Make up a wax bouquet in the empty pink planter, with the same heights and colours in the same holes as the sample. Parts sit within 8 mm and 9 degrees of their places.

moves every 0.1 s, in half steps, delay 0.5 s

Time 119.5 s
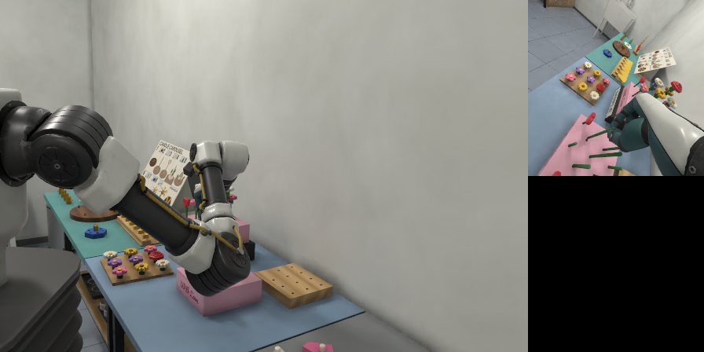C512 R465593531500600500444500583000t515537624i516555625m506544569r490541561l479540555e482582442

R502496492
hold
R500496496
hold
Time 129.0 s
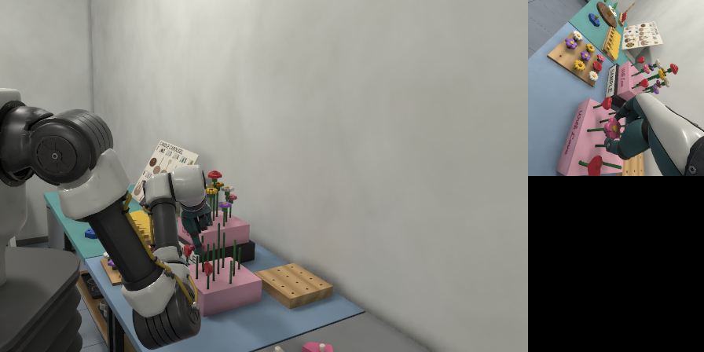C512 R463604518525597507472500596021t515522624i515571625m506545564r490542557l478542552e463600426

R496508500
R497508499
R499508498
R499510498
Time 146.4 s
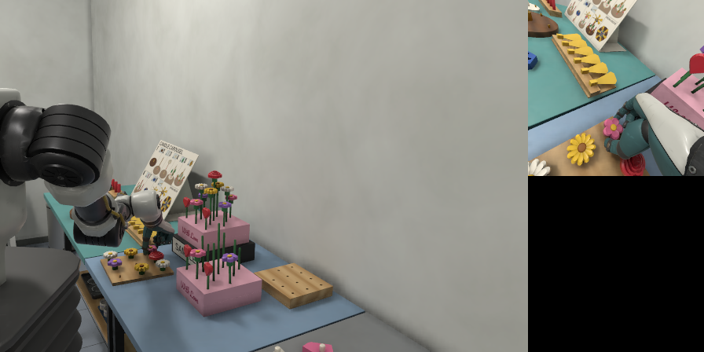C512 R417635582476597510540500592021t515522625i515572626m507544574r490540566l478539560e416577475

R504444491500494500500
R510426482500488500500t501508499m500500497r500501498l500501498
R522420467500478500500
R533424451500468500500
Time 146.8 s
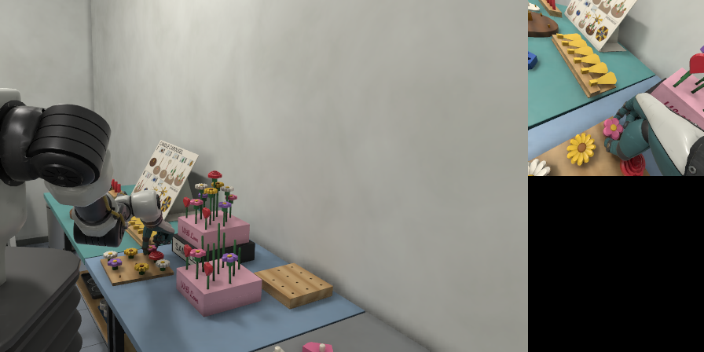C512 R417634582476597510540500592020t515522624i515571625m507544570r490540562l479539556e416577475

R540432440500464500500m500501499r500501499l500501499
R546444434500462500500
R551454431498462501500
R556460430498462501500r499501499
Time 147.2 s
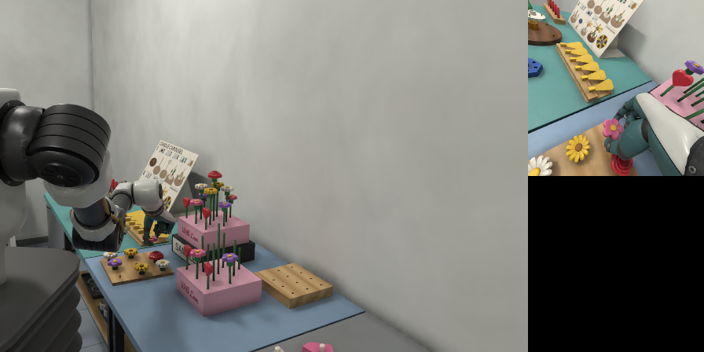C512 R418624580476597509536500593020t515522624i515570626m507544567r490540559l479539554e417580473

R559464433498462501500
R563468438498462501500
R567468445500462500500
R573468450500462500500
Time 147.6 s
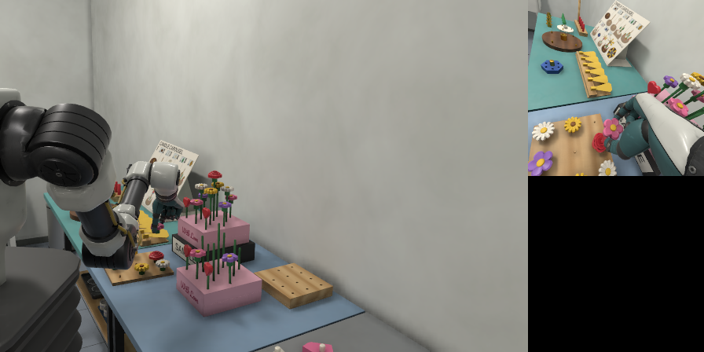C512 R426610568475597504512499599021t515522625i515570626m507545565r490541558l478541552e426587467

R578468459498462501500
R583468467498462501500
R585468473498462501500
R587468477498462501500
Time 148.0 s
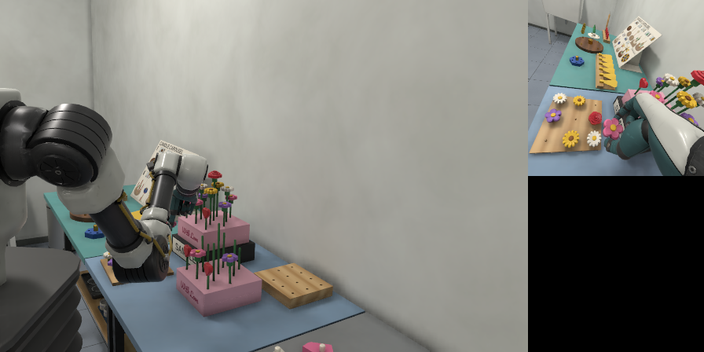C512 R439603554475597496484500599021t515522625i515570626m507545565r490542557l478541552e445590461

R591472479500464500500
R588480479500464500500
R584496476500466500500
R578512478500470500500
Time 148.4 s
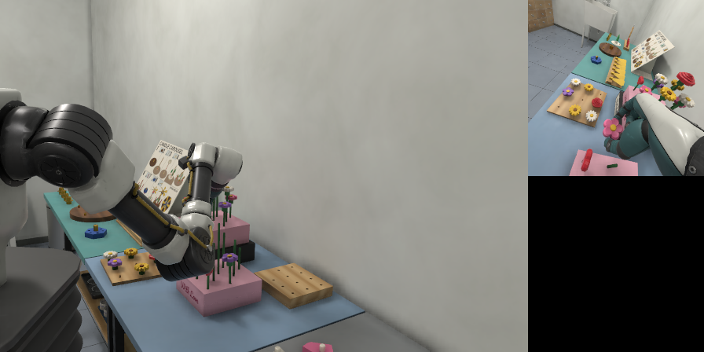C512 R456597545477597489457500590021t515522625i515570626m507545565r490542557l478541552e467583458

R557536481500478500500
R535550485502486499500
R515548491
R504532495499498498500
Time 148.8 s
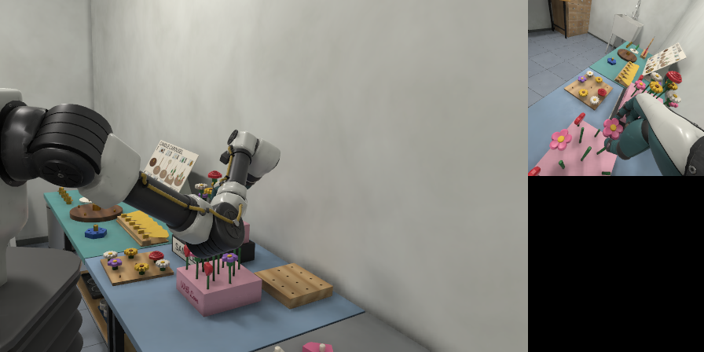C512 R475592540481597483434500575021t515522625i515570626m507545565r490542557l478541552e479570461

R499514498
hold
R498496497
R498496497502500499500
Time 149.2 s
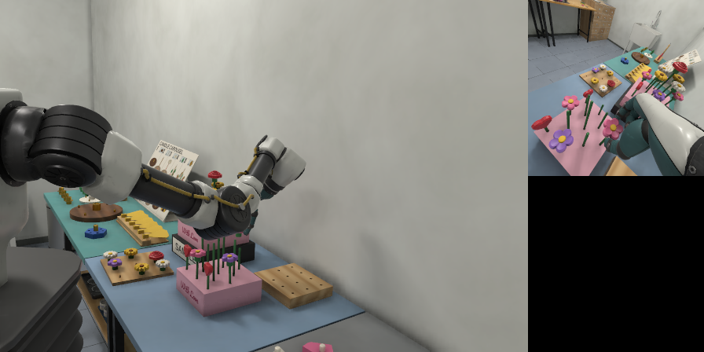C512 R489599537483596480422499562021t515522625i515570626m507545565r490542557l478541552e481564464

R498496497
hold
hold
R496500498
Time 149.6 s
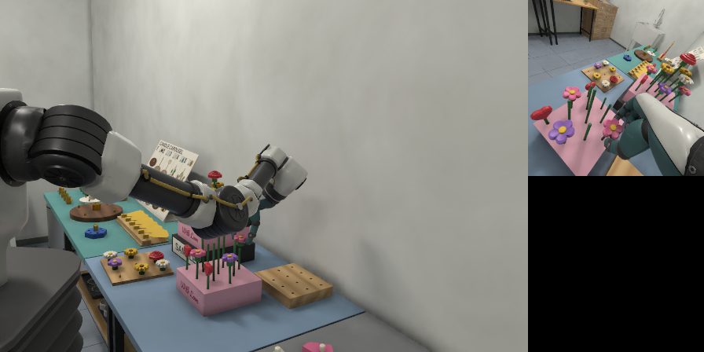C512 R490604536484596479421500561021t515522625i515570626m507545565r490542557l478541552e479564465

R493504497
R493506497
R496506498
R496508498
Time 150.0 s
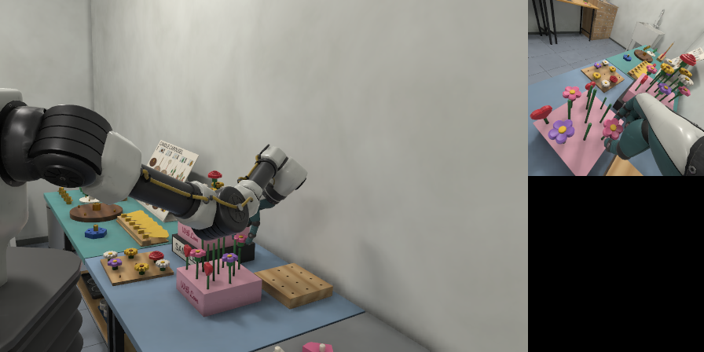C512 R490604536484597480421500561021t515522625i515570626m507545565r490542557l478541552e480565465

R496508498
R497508499
R499506498
R499504498
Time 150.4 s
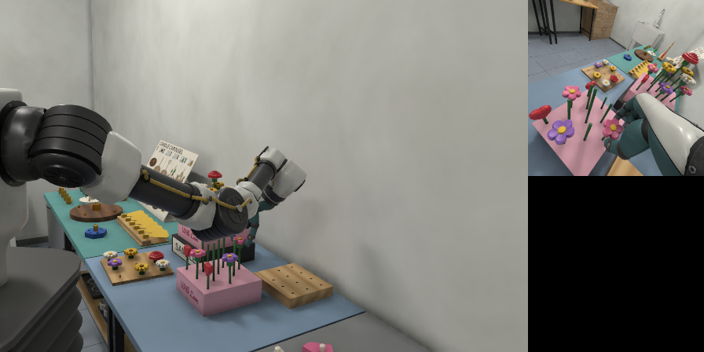C512 R489606536484597480421500561021t515522625i515570626m507545565r490542557l478541552e479565465

hold
hold
R498496497
hold
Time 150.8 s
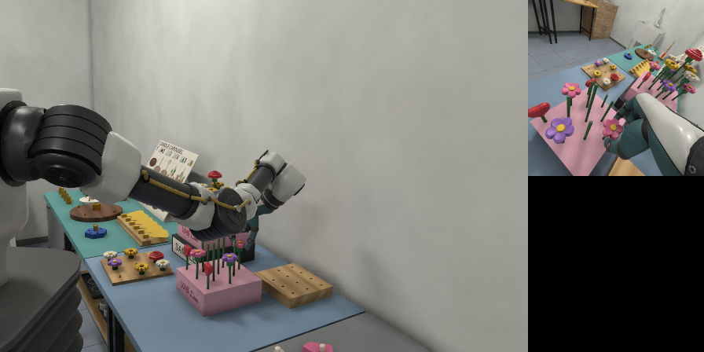C512 R489609537484597480421500561021t515522625i515570626m507545565r490542557l478541552e478565465

R497496495
hold
hold
Rt501507499
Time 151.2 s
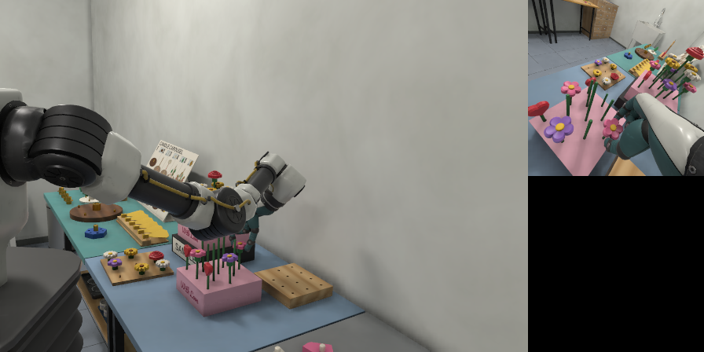C512 R490609537484597480421500561021t515522625i515570626m507545565r490542557l478541552e478565466

R496494498t500503499i500497499
Rt500499500i500501500
R496492498t500497500i500503500
R497480495t500496500i500504500
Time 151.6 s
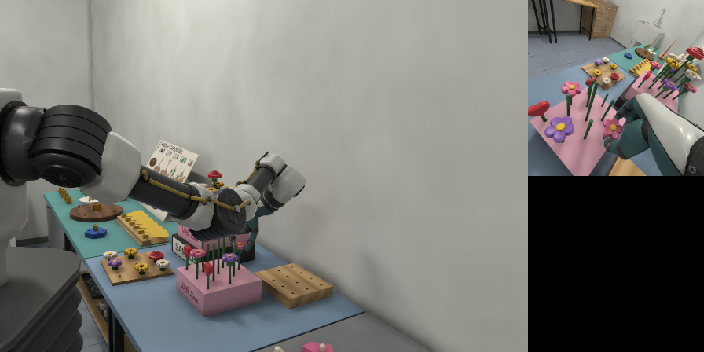C512 R489609537484597480421500561021t515522625i515570626m507545565r490542557l478541552e478566465

R497466495t500492500i500509500m500499503r500500502l500500502
R492448498500498500500t500494500i500507500m500499505l500500503
R484436501502496499500t500497500i500504500m500500506r500499506l500499503
R462436503506490499500m500500506r500500504l500500503
R438450506509486499500r500500504
R415472510512480497500r500500502l501500502
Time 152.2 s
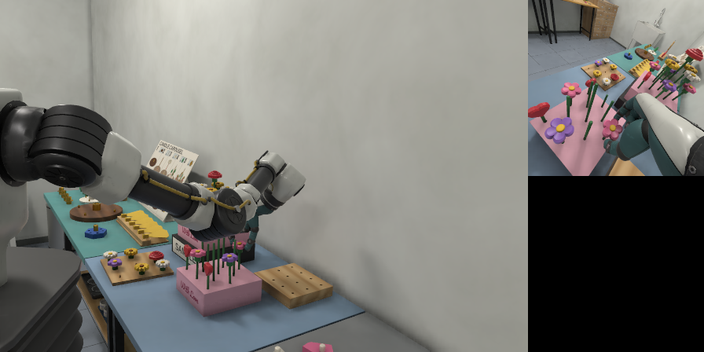C512 R489608537484597480421500561025t515519624i515573626m507545565r490542557l478541552e479566465

R398494514515474498500r500500502
R394512514517472497500m499500501
R392522515517472497500r500499501l500499501
R394526514518472496500m500500501r500499501
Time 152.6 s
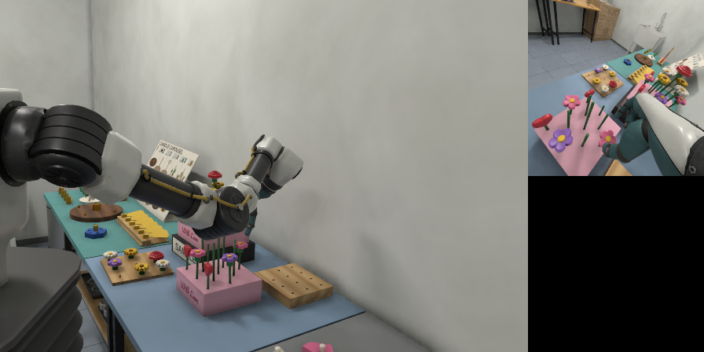C512 R486596537486597481419499558033t515514624i515580626m507544571r490541562l478540556e480565465

R395526513518472496500
R395528513517472497500r500500501l501500501
R395528513517470497500
R397528512517472497500l501500501
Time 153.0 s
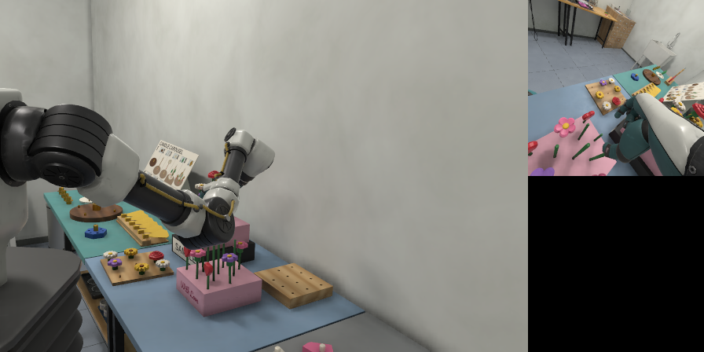C512 R466595541491599489410496543033t515514624i515580626m506544574r490541565l478540558e471572466

R395528513518472496500
R396530515518472496500
R396532515518472496500
R400538513517472497500
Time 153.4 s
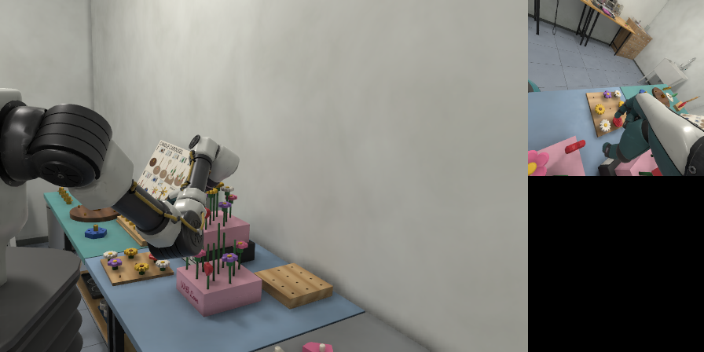C512 R443601545494600501403494522033t515514624i515580626m506544574r490540566l478539559e455579469

R406546511517474497500
R422554511512480497500
R440556506509486499500
R464546503
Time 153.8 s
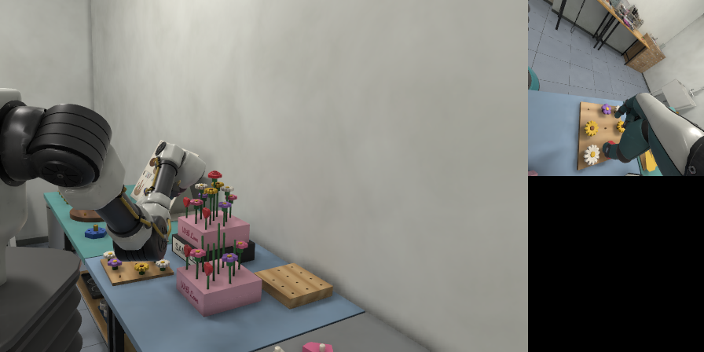C512 R419609549496599514400496498033t515514624i515580626m506544575r490541566l479539560e432583471

R486532500504498500500
R494516499502500499500
hold
R499496498
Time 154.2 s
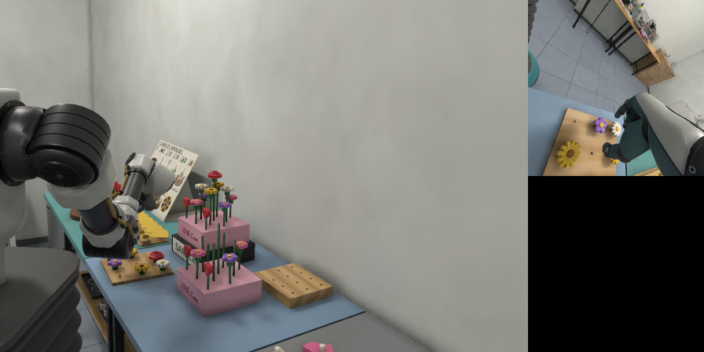C512 R402619552495597523402499481033t515514624i515580626m506544575r490541566l479539560e421582471

hold
hold
R499496498
hold
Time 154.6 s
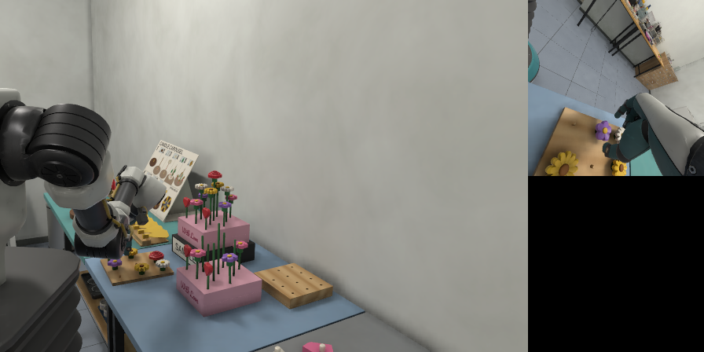C512 R397627553494597525402500478033t515514624i515580626m506544575r490541566l479539560e419582471

R500496500
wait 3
R497506499
R497516499
R497522499
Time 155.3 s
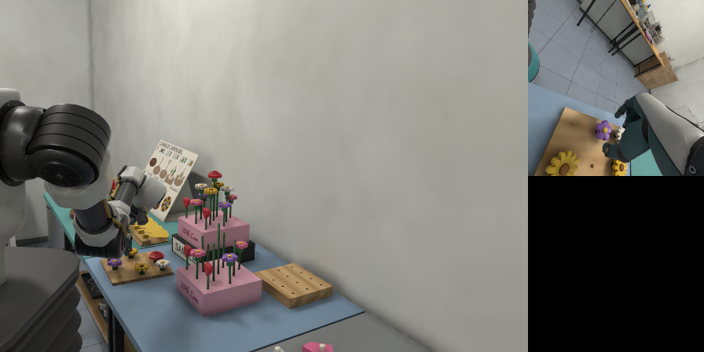C512 R397627553495597525402500478033t515514624i515580626m506544575r490541566l479539560e419582471

R500524500t500505500i500495500
R499520498
R499516498t500505500i500495500
R498508497t500504500i500494500
Rt500504500
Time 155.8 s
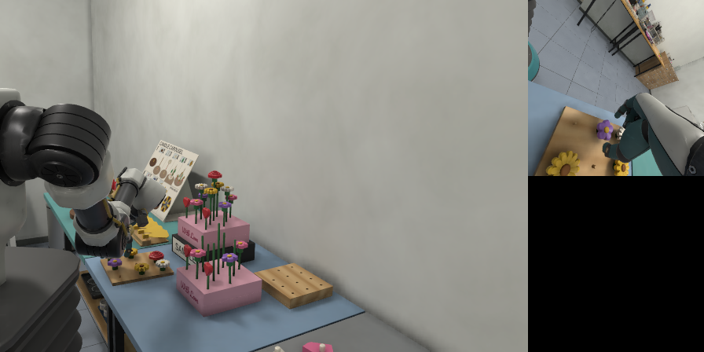C512 R397629553494597525402500478033t515514624i515580626m506544575r490541566l479539560e419581471

Rt500504500i500494500
Rt500502499i500497499
Rt501506499i501493499m500500497r500500497l500500498
hold
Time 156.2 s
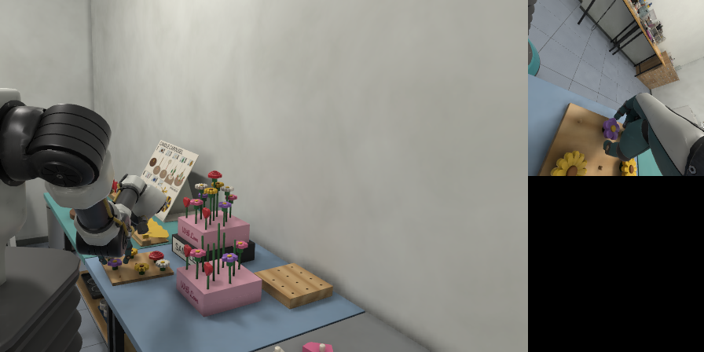C512 R397634553494597525402500478026t515518625i515575626m506544575r490541566l479539560e419581472

Rt500507499m500500497r500500497l501500497
Rt500507499i500493499m500500497r500500497
R499494498m500500497l501500498
R499482498m500500497r500500497l500500498
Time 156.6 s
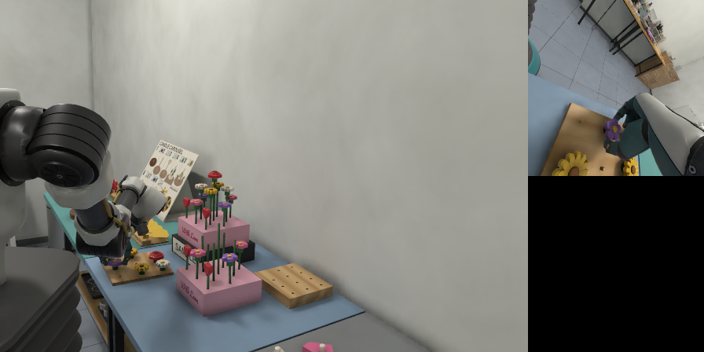C512 R397634553494597525402500478023t515520624i515572626m506544574r490541566l479539559e419581472

R502468499m500500497l500500498
R517454494500506500500m500500497r500501497l500501498
R536446490500514500500
R549448488500522500500
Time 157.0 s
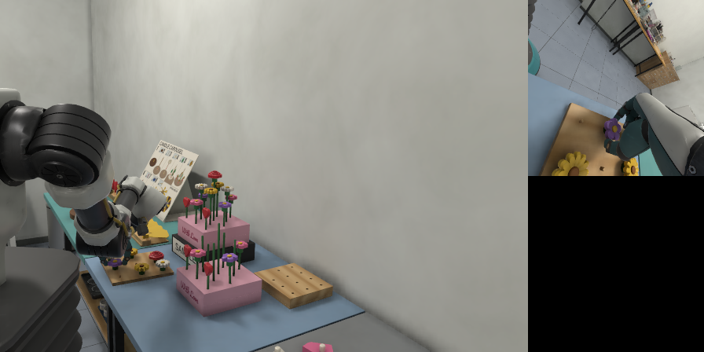C512 R397634553494597525402500478022t515520624i515571626m507544570r490540562l479539556e419581472

R555452487500530500500t500508499i501492498m500501499r500501499l500501499
R562458485500534500500
R562460485500536500500
R563462487500538500500
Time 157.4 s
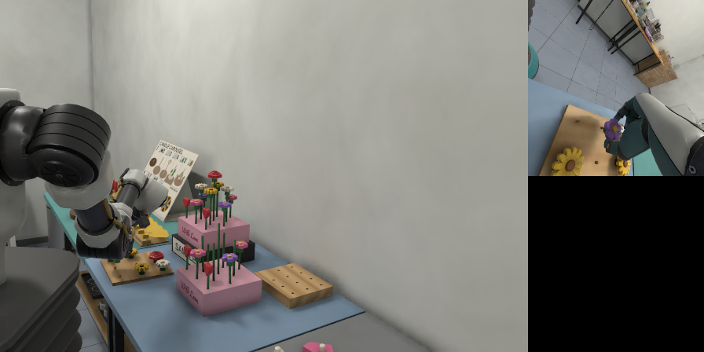C512 R400627553495597525402500482022t515520624i515571626m507544566r490541559l479540554e420582471

R564464486500538500500
R564464486500536500500
R564464486500536500500
R564464486500536500500
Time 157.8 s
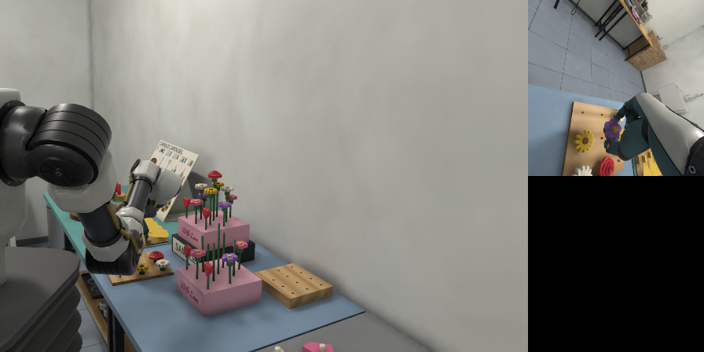C512 R413618550501597526400500504022t515520624i515570625m507545565r490542558l478541553e427588465

R567464487499536498500
R567464487499536498500
R566466485500538500500
R566466485500538500500
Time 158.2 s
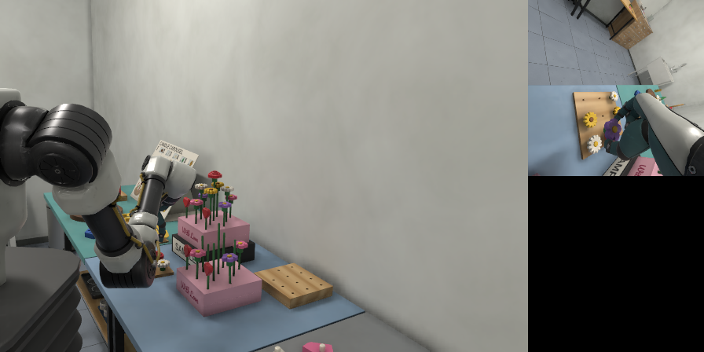C512 R428610548508597525405500532022t515520624i515570625m507545565r490542558l478541552e436592460

R567468487502536499500
R570476487499534498500
R567484487499532498500
R558500488500526500500
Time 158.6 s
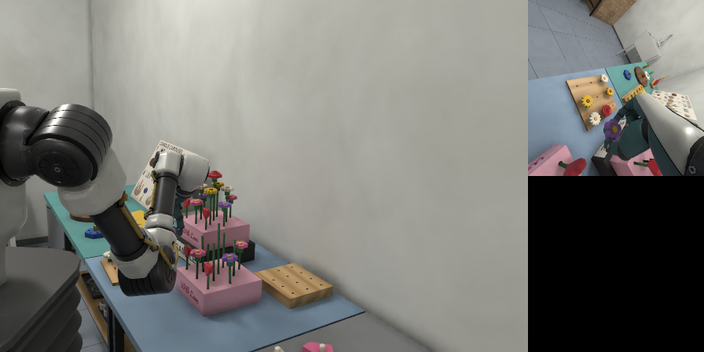C512 R444603544515597521420500559022t515520624i515570625m507545565r490542558l478541552e450593454

R546518488500516500500
R526526493502508499500
R510526496
R499514498
